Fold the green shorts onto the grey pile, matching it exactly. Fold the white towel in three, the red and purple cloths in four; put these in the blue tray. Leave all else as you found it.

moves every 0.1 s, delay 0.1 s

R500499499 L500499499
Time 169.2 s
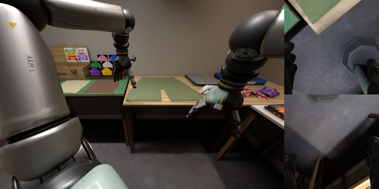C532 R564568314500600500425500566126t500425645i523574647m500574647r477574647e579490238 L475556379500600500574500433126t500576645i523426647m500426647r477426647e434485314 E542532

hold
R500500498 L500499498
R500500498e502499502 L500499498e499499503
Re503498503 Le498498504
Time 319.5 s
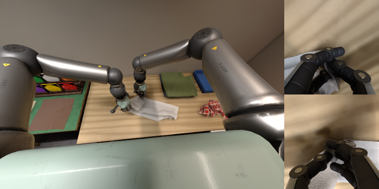C558 R495659352499600500600501492002t500493644i523499646m500512648r477503642e554544330 L469653320501600501420500560000t500500641i523512640m500485650r477507641e404548312 E495558

R506473510507512503500 L496475518507508503500
R506474509507512503500 L495476518507508503500
R505474510507511503500 L495476518507508503500
R505475510507511503500 L495476518507508503500
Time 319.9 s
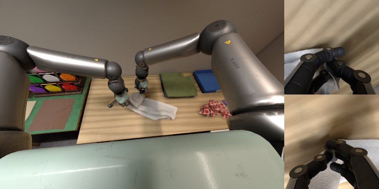C558 R497648357496599511597507475002t500493644i523499646m500512648r477502642e562538330 L467643328498599511428491569000t500500641i523512640m500485650r477507641e403540311 E495558

R505475511507512503500 L495476518507508503500
R505475510507512503500 L495476518507508503500
R505474510507511503500 L495477517507508503500e499479496
R505474510507511503500 L495477518507508502500e501471494
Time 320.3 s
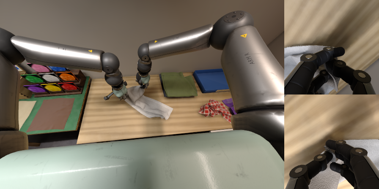C558 R499637362494597522590515460002t500493644i523499646m500513648r477502642e567532328 L464633337495598522437480575000t500500641i523512640m500485650r477507641e403532310 E495558

R504474510507512503500 L495477518507508502500e500474493
R505475510506512503500 L495476518507508503500e498482494
R505474511507511503500 L495476518507508503500e496487494
R505475510507511503500 L495477518507507502500e494488493
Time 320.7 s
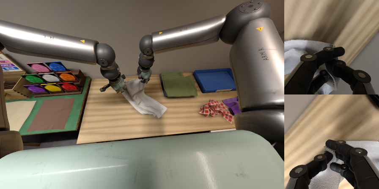C558 R501626368494594532581523447002t500493644i523499646m500513648r477502642e571527327 L462623345495595532448470580000t500499641i523512640m500485650r477507641e402522307 E495558

R504475510507512503500 L495477518508507502500
R504475509507512503500 L494476518508508503500
R504475509507511505500 L496477517507507504500r500502499
R503476509506509507500 L498478517507505504500
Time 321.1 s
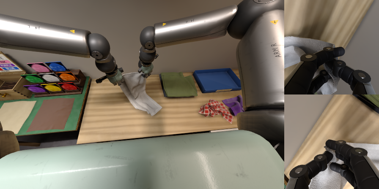C558 R503615372496590543570533437001t500494644i523499646m500513648r477502642e573523325 L460613354496590543459460582000t500499641i523512640m500485650r477507641e400517304 E495558

R503477509506509507500e509490495 L500478517507504504500
R502477508506509507500 L500478517507504504500
R501477508507509508500 L499478516507505504500
R501476508507509508500 L498478516507505504500
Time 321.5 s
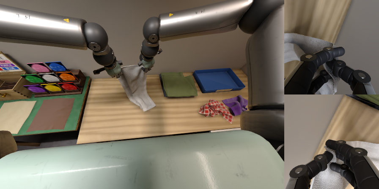C558 R504605377493585552556546432001t500494644i523499646m500513648r477502642e576519323 L459604362494585552467449579000t500499641i523512640m500485650r477508641e400513302 E495558

R501477508506509508500 L499478516507504504500
R502477509506510508500 L499478517507504504500
R502477509507509507500 L499478517507505505500e503491497
R501477508507509507500 L499478516507505505500e502491497
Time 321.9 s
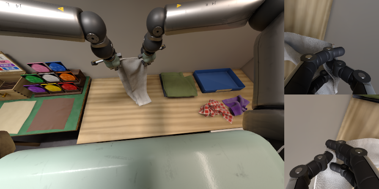C558 R504595381491579561540559430001t500494644i523499646m500513648r477502642e579516322 L458594370492579561476440576000t500499641i523512640m500485650r477508641e401509301 E495558

R501477508507509508500 L498478516508505504500e501493497
R501476508507509508500 L498478517508504504500
R501476508506509508500 L499478517507504504500
R501477508506510508500 L500478516507505504500e497502499
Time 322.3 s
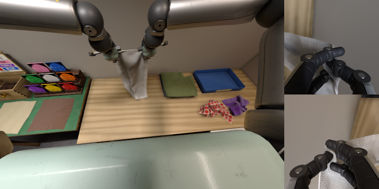C558 R505586386491571570523569432001t500494644i523499646m500513648r477502642e580514321 L457585378492572569485430570000t500499641i523512640m500485650r477508641e402506299 E495558

R502477508507510507500 L499479516507505504500e495504499
R501478508506508507500 L498481515506504504500
R500486504504505504500 L498487509504503502500
L500494502
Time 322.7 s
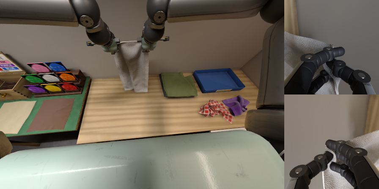C558 R505576390493564576507576436001t500494644i523499646m500513649r477502642e579512320 L457577385493565576494424565000t500499641i523512640m500485650r477508641e400506298 E495558

R500499499 L500498499501500500500
hold
R500499499500500501500
hold
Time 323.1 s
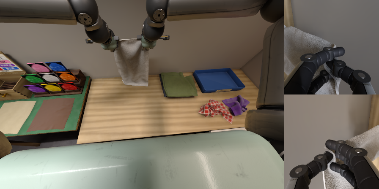C558 R505576390494564577506577437001t500494644i523499646m500513649r477502642e579512320 L457576386493564577494423564000t500499641i523512640m500485650r477508641e400506298 E495558

hold
hold
hold
hold
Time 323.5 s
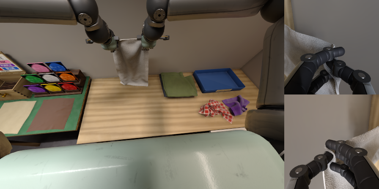C558 R505576390493564577506577436001t500494644i523499646m500513649r477502642e579512320 L457576386493564577494423564000t500499641i523512640m500485650r477508641e400507298 E495558

hold
R501499498
hold
hold
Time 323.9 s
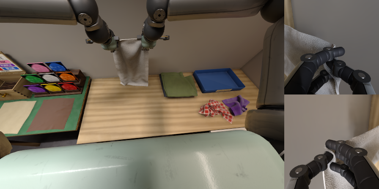C558 R505576390493564577506577436001t500494644i523499646m500513649r477502642e579512320 L457576386493564577494423564000t500499641i523512640m500485650r477508641e400507298 E495558

hold
hold
hold
R501496503 L499495502
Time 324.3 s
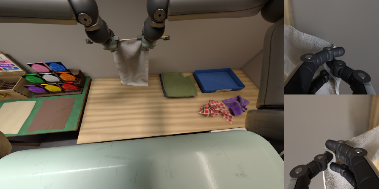C558 R505576390493564577506577436001t500494644i523499646m500513649r477502642e579512320 L457576386493564577494423564000t500499641i523512640m500485650r477508641e400507298 E495558

R502492507 L498491506
R502491508 L498489508
R502491508 L498489507
R502490508 L498489507
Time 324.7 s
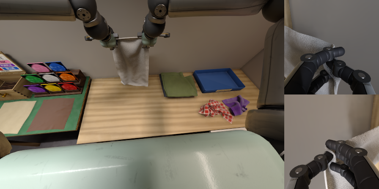C558 R506573393493564577506577436001t500494644i523499646m500513649r477502642e580511319 L456573389493564576494423564000t500499641i523512640m500485650r477508641e400506298 E495558

R502490508 L498488507500500500500
R502491508499500500500 L498489507
R502492507 L498490506
R502494504 L498493504
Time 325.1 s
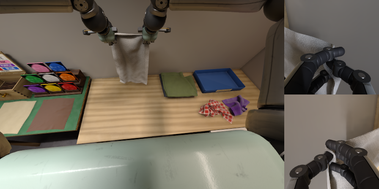C558 R506570397493565576506576436001t500494644i523499646m500513649r477502642e580511319 L455569392493564576494423564000t500499641i523512640m500485650r477508641e400505297 E495558

hold
hold
hold
L500499498
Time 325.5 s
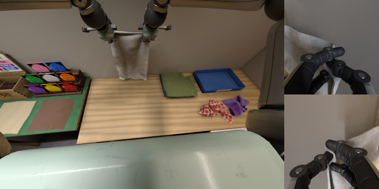C558 R507569398493565576506576436001t500494644i523499646m500513649r477502642e580511319 L454568393493564576494423564000t500499641i523512640m500485650r477507641e400505297 E495558

hold
hold
hold
hold
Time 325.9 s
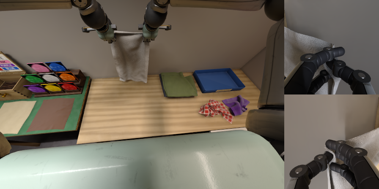C558 R507569398493565576506576436001t500494644i523499646m500513649r477502642e580511319 L454568393493564576494423564000t500499641i523512640m500485650r477507641e400505297 E495558

hold
hold
hold
hold
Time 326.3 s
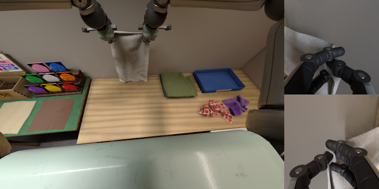C558 R507569398493565576506576436001t500494644i523499646m500513649r477502642e580511319 L454568393493564576494423564000t500499641i523512640m500485650r477507641e400505297 E495558

hold
hold
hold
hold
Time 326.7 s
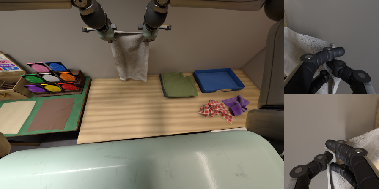C558 R507569398493565576506576436001t500494644i523499646m500513649r477502642e580511319 L454568393493564576494423564000t500499641i523512640m500485650r477507641e400505297 E495558

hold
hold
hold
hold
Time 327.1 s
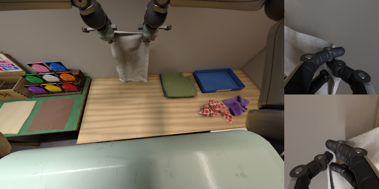C558 R507569398493565576506576436001t500494644i523499646m500513649r477502642e580511319 L454568393493564576494423564000t500499641i523512640m500485650r477507641e400505297 E495558

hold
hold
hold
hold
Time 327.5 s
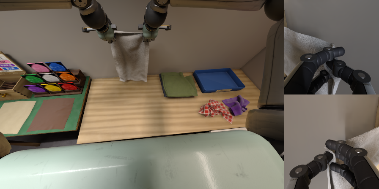C558 R507569398493565576506576436001t500494644i523499646m500513649r477502642e580511319 L454568393493564576494423564000t500499641i523512640m500485650r477507641e400505297 E495558

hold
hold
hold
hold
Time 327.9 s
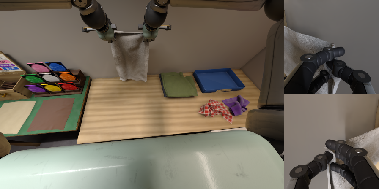C558 R507569398493565576506576436001t500494644i523499646m500513649r477502642e580511319 L454568393493564576494423564000t500499641i523512640m500485650r477507641e400505297 E495558

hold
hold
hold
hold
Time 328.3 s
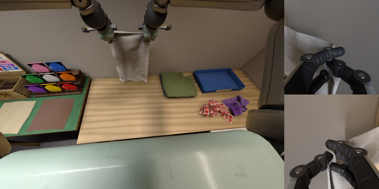C558 R507569398493565576506576436001t500494644i523499646m500513649r477502642e580511319 L454568393493564576494423564000t500499641i523512640m500485650r477507641e400505297 E495558

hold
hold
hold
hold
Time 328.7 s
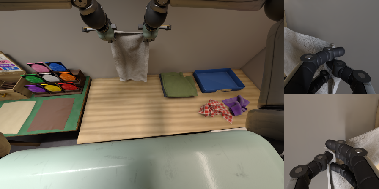C558 R507569398493565576506576436001t500494644i523499646m500513649r477502642e580511319 L454568393493564576494423564000t500499641i523512640m500485650r477507641e400505297 E495558

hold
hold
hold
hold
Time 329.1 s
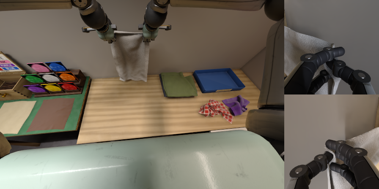C558 R507569398493565576506576436001t500494644i523499646m500513649r477502642e580511319 L454568393493564576494423564000t500499641i523512640m500485650r477507641e400505297 E495558

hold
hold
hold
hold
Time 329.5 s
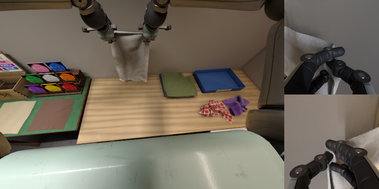C558 R507569398493565576506576436001t500494644i523499646m500513649r477502642e580511319 L454568393493564576494423564000t500499641i523512640m500485650r477507641e400505297 E495558

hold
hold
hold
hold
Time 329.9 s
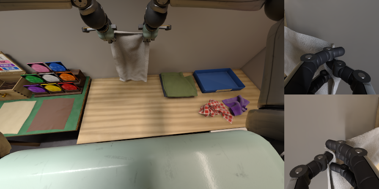C558 R507569398493565576506576436001t500494644i523499646m500513649r477502642e580511319 L454568393493564576494423564000t500499641i523512640m500485650r477507641e400505297 E495558

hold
R501500491 L501501490
R501501483499500500500e502496497 L501503482499500500500
R501501478 L501503479498500500500
R502501478499500500500 L502503479
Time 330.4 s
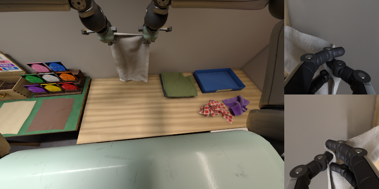C558 R507569392493565575506576435001t500494644i523499646m500513649r477502642e581509318 L455569387493565575494424565000t500499641i523512640m500485650r477507641e399504296 E495558

R502503480e501493496 L503503479499500499500e498496497
R502504481498500500500e498487494 L502505480498500499500
R501509480497500500500e498491496 L502510480498500500500
R501516479497500500500e497495498 L502516480497500500500
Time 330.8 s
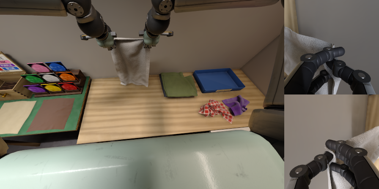C558 R508572384493567574506574433001t500494644i523499646m500513649r477502642e582505316 L456572379493567574494426567000t500499641i523512640m500485650r477507641e398503295 E495558

R502519480497500500500e496495498 L502519481497500500500
R502519481e496497499 L501519481497500500500
R502519481497500500500e497503502 L501519480497500500500
R502519480497501500500 L502519480497500499500
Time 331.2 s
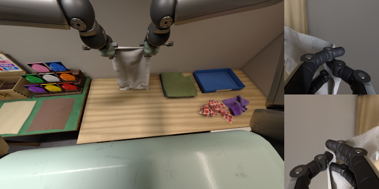C558 R508581376493570571506572430001t500494644i523499646m500513649r477502642e580503315 L456581371493570571494429570000t500499641i523512640m500485650r477507641e397505296 E495558

R503519480497501500500 L502519480497500499500
R502519481497500499500 L502519481497500500500
R502519481497500499500 L502518481497500500500
R502519480497500500500 L502519480497500500500
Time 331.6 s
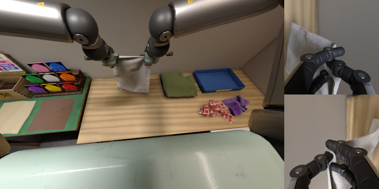C558 R509589368494573568507568427001t500494644i523499646m500513649r477502642e579506317 L457589363494573568493432573000t500499641i523512640m500485650r477507641e397507297 E495558

R502519480497500500500e494499501 L502519480
R502519481497500500500e490493499 L502519480498500500500
R502518480497500500500e490497501 L502518480497500500500
R502519480497500500500 L502519480497500499500
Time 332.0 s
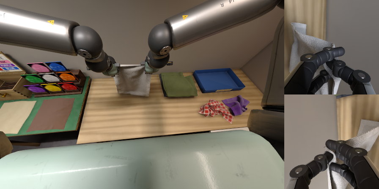C558 R510598360494576565507565425001t500494644i523499646m500513649r477502642e576505317 L458598355494576565493435576000t500499641i523512640m500485650r477507641e399510300 E495558

R502519481497500499500 L502519481497500499500e507499503
R502519481497500499500 L502519481497500500500e512494503
R502519480497500500500 L502518480497500500500e511499505
R502519480497500500500 L502519480497500500500e507506507
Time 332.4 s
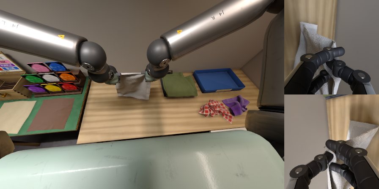C558 R510607352494579562507562422001t500494644i523499646m500513649r477502642e573508320 L459607347494579562493438578000t500499641i523512640m500485650r477508641e403509302 E495558

R502519481 L502519480497500500500e507508508
R502519481498500500500 L502519481497500500500
R502519480497500500500 L501519481
R502519481497500500500 L502519480498500499500
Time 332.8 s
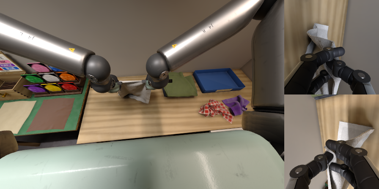C558 R511615344494581559507559420001t500494644i523499646m500513649r477502642e569512322 L460616339494581558493441581000t500499641i523512640m500485650r477507641e407513306 E495558

R502518481497500499500 L502517481497500499500
R502517482497501499500 L502517483497500500500
R501517483497501500500 L501517483497500500500
R501517483497500500500 L501517483497500500500
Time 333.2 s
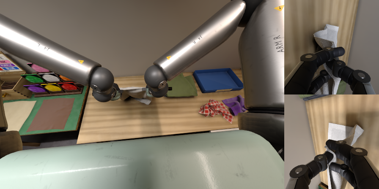C558 R512624336495583555507555417001t500494644i523499646m500513649r477502642e563517325 L460624331495583555492445583000t500499641i523512640m500485650r477507641e410518309 E495558

R502517483497500500500 L502516483497500500500
R502517483498500500500e490511505 L502516483497500500500
R502517483498500500500e488511504 L502517483498500499500
R502517483497500499500 L502517483498500499500
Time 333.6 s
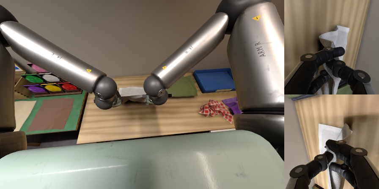C558 R512631330495585552508552415002t500494644i523499646m500513649r477502642e558522327 L461631325495586552492448585000t500499641i523512640m500485650r477508641e414523313 E495558

R502517483497500499500 L502517482497500500500
R502517483497500500500 L502516483497500500500e511512506
R502517483497500500500 L502516483497500500500
R502517483497500500500 L502517483497500500500
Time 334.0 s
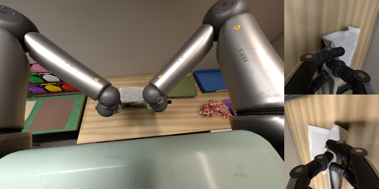C558 R513639323495588548508548413002t500494644i523499646m500513649r477502642e554529328 L462639318496588548492452587000t500499641i523512640m500485650r477508641e419529316 E495558

R501517483 L501517483497500500500
R501516483498500500500 L501517483
R501516483497500499500 L501516483498500499500
R502517483497500499500 L502516483497500499500
